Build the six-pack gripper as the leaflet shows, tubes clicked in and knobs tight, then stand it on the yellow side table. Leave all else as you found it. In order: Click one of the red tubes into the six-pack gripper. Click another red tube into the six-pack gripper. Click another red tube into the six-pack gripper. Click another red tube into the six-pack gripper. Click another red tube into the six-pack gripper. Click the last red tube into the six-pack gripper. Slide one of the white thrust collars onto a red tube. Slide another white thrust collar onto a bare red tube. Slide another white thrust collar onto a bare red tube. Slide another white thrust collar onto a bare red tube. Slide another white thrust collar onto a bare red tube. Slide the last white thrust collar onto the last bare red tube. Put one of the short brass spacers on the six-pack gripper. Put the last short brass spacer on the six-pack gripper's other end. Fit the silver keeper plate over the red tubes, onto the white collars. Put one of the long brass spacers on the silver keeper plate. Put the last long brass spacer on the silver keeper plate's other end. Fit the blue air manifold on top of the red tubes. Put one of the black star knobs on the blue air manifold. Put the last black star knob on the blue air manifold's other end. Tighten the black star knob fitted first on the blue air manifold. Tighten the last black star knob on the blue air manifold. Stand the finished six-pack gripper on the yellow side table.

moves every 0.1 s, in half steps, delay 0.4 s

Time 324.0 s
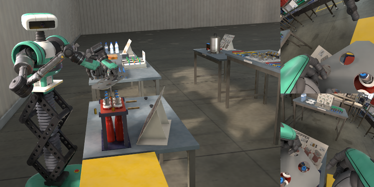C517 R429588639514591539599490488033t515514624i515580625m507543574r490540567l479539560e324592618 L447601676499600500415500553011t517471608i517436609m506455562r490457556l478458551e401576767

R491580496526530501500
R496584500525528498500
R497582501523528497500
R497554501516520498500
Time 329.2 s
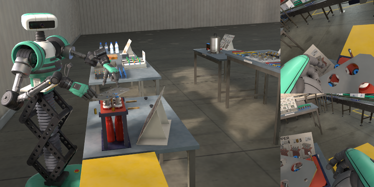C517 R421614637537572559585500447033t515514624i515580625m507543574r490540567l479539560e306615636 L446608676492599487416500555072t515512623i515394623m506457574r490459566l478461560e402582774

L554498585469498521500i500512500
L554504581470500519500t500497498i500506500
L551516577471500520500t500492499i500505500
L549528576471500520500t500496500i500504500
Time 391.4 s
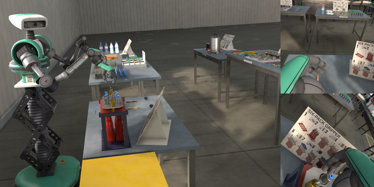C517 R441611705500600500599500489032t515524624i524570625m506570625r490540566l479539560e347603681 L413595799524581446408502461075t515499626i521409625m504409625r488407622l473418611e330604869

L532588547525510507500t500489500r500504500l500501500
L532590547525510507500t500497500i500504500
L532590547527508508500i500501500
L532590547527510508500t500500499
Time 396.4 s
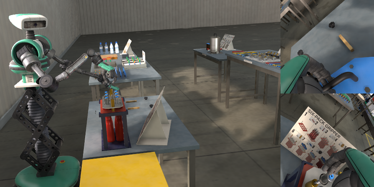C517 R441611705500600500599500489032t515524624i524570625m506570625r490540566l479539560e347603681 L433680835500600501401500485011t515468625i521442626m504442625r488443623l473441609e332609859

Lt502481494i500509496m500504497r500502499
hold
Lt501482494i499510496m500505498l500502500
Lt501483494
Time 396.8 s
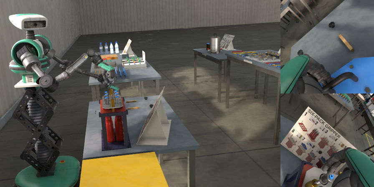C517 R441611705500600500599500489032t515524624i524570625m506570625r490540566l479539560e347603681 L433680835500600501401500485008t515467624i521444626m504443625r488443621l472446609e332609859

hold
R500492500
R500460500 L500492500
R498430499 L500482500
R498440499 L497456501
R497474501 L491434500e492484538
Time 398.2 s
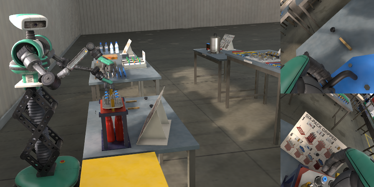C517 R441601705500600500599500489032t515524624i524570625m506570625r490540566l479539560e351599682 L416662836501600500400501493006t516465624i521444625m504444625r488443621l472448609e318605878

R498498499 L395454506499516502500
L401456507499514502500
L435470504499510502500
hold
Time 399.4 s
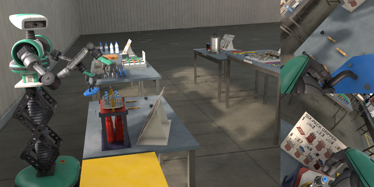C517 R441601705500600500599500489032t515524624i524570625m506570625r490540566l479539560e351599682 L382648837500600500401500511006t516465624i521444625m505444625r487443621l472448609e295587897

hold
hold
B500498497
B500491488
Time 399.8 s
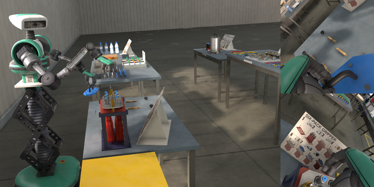C517 R440601705500600500599500489032t515524624i524570625m506570625r490540566l479539560e350599682 L382648838500600500401500511006t516465624i521444625m505444625r487443621l472448609e295587897

B499481474
B498471459
L500492489502500501500 B498462447
B497454436
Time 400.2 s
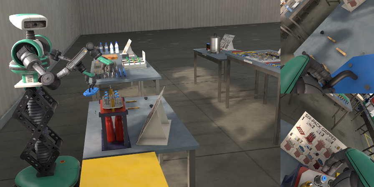C517 R440600703500600500599500488032t515524624i524570625m506570625r490540566l479539560e349599680 L382648836500600500401500513006t516465624i521444625m505444625r487443621l472448609e296587896

B496448428
L497496497 B495444421
B495442419
B495442419
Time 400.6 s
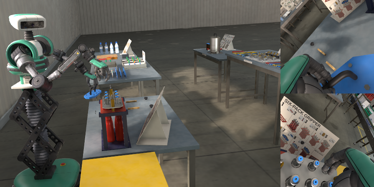C517 R432600674500600500597500477032t515524624i524570625m506570625r490540566l479539560e341599665 L390648813500600500403500524006t516465624i521444625m505444625r487443621l472448609e308587886

B496444422
B496448428
Lt500484495i499511496r500502499 B497455437
B498463448
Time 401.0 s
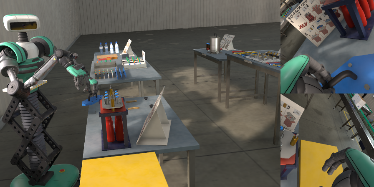C517 R407601623500600500590500457032t515524624i524570625m506570625r490540566l479539560e318599635 L396648768500600500410500544006t516465624i521444625m505444625r487443621l472448609e331587858

B499472460
B499481474
hold
hold
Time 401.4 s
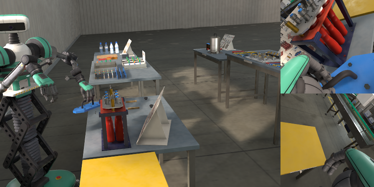C517 R373601580501600501579500439032t515524624i524570625m506570625r490540566l479539560e285599608 L393648724500600501421500562006t516465624i520444625m505444625r487443621l472448609e350587821

hold
R502496505
hold
hold
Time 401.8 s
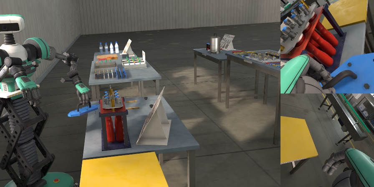C517 R365601572501600501576500435032t515524624i524570625m506570625r490540566l479539560e278599604 L391648715500600500424500565006t516465624i520444626m505444625r487443621l472448609e353587814

hold
hold
hold
L506456485500490500500
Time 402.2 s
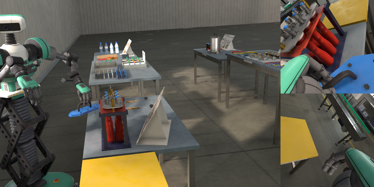C517 R365600572500600500576500435032t515524624i524570625m506570625r490540566l479539560e278599604 L391648716500600500424500565006t516465624i520444626m505444625r487443621l472448609e353587814

L511414470500480500500
L517386457500476500500
L519390458500476500500
L523392458501476498500
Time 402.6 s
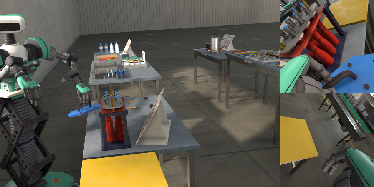C517 R365600573500600500576500435032t515524624i524570625m506570625r490540566l479539560e278599604 L391646715500600500423500563007t515466624i520444626m505444625r487443621l472448609e353588813

L527394459501474498500
L531394459502474501500
L536396457502474501500
L548404456500474500500e551478409
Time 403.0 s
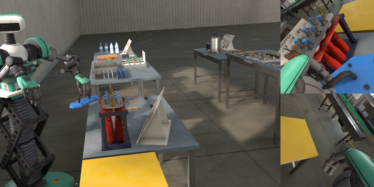C517 R365600572500600500576500435032t515524624i524570625m506570625r490540566l479539560e278599604 L395625707500600500413500549006t515465624i520444626m505444625r487444621l472448609e360591803

L560412454501474498500
L574428456501474498500
L586444455501474498500
L596462457501474498500
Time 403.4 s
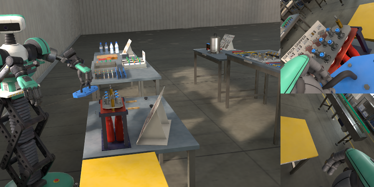C517 R365600573500600500576500435032t515524624i524570625m506570625r490540566l479539560e278599604 L403605699499600500406500533006t515465624i520444626m505444625r487444621l472448609e371591785

L601474459499474497500
L605482461499474497500
L605484461499474497500
L605484459499474497500
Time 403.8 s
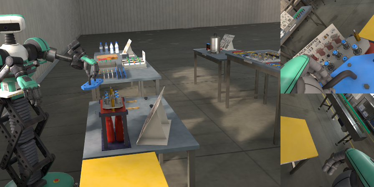C517 R365600572500600500576500435032t515524624i524570625m506570625r490540566l479539560e278599604 L419594690499600501401499515006t515465624i520444626m505444625r487444621l472448609e377584767

L603486460500476496500t499483494r501500500
L589500467500478496500
L570512476500484496500
L541512487500490496500
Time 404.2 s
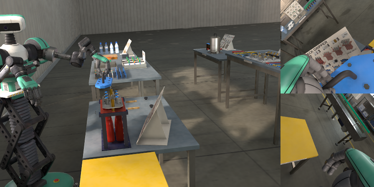C517 R365600573500600500576500435032t515524624i524570625m506570625r490540566l479539560e278599604 L440591682498600500400498497006t515465624i520444626m505444625r487444621l472448609e379576751

L517502496
hold
hold
L499498502
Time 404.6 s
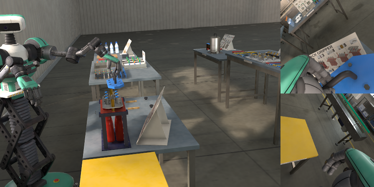C517 R365601572500600500576500435032t515524624i524570625m506570625r490540566l479539560e278599604 L454593676499600501401499485006t515465624i520444626m505444625r488443621l472448609e376566736

hold
hold
L499496497
L497496497
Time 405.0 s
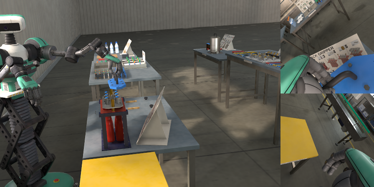C517 R365600573500600500576500435032t515524624i524570625m506570625r490540566l479539560e278599604 L454593676500600500401500485006t515465624i520444626m505444625r488443621l472448609e376567736

hold
hold
hold
L483504499501504503500
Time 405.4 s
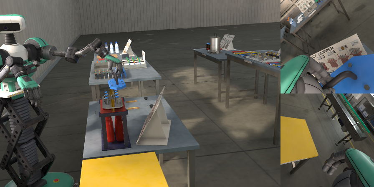C517 R365600572500600500576500435032t515524624i524570625m506570625r490540566l479539560e278599604 L455594676500600500401500485006t515465624i520444626m505444625r488443621l472448609e376567736

L467512496503506503500t501483494e505518519
L460516496504506502500e505524524
L464514497504506502500e503522519
L472512499e501518512
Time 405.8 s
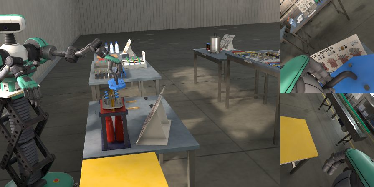C517 R365600572500600500576500435032t515524624i524570625m506570625r490540566l479539560e278599604 L454594676500600500401500486006t515465624i520444625m505444625r488443621l472448609e376567736

L478510499e500512509
Le499506506
hold
hold
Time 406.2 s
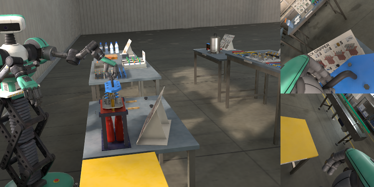C517 R365600572500600500576500435032t515524624i524570625m506570625r490540566l479539560e278599604 L447598675499600503401499490006t515465624i520444625m505444625r488443621l472448609e377572740

hold
hold
hold
hold
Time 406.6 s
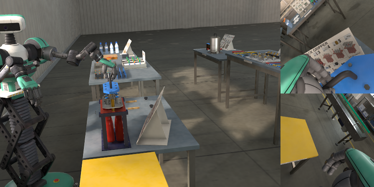C517 R365600572500600500576500435032t515524624i524570625m506570625r490540566l479539560e278599604 L446599675499600503401499490006t515465624i520444626m505444625r488443621l472448609e377573741

hold
hold
L497494501
hold
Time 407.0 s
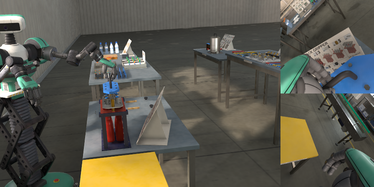C517 R365600572500600500576500435032t515524624i524570625m506570625r490540566l479539560e278599604 L446599675499600503401499490006t515465624i520444626m505444625r488443621l472448609e377573741

hold
hold
L500496500
L500498500501500498500
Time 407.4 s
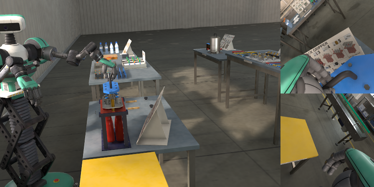C517 R365600572500600500576500435032t515524624i524570625m506570625r490540566l479539560e278599604 L445598675499600503401499490006t515465624i520444626m505444625r488443621l472448609e377573741

L498500499
hold
L498498499
L500498500
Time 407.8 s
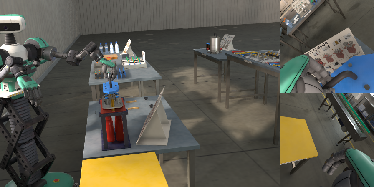C517 R365600572500600500576500435032t515524624i524570625m506570625r490540566l479539560e278599604 L446598675499600503401499490006t515465624i520444626m505444625r488443621l472448609e377573740

L500500500
L499502502
L497502501
L497504501
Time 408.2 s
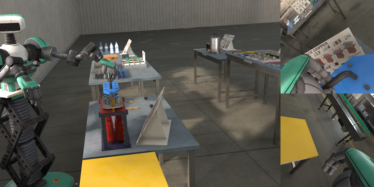C517 R365600572500600500576500435032t515524624i524570625m506570625r490540566l479539560e278599604 L446599675499600503401500490006t515465624i520444626m505444625r488443621l472448609e377573740

L497504501
L499506502
hold
hold
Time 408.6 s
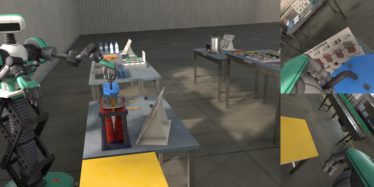C517 R365600572500600500576500435032t515524624i524570625m506570625r490540566l479539560e278599604 L446601675499600503401500490006t515465624i520444626m505444625r488443621l472448609e377574741

hold
L497498501
L497502503
L497504501t502484494i500511496m499506497r499500500
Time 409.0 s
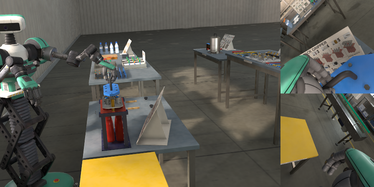C517 R365600572500600500576500435032t515524624i524570625m506570625r490540566l479539560e278599604 L446602675499600503401500490006t515465624i520444626m505444625r488443621l472448609e376575741

L498502499
L500500496
L500500496
L498500499
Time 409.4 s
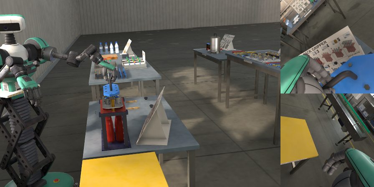C517 R365600572500600500576500435032t515524624i524570625m506570625r490540566l479539560e278599604 L445603675499600503401500490006t515465624i520444626m504444625r488443621l472448609e376575741

hold
L498500504
L498502505
L498504504
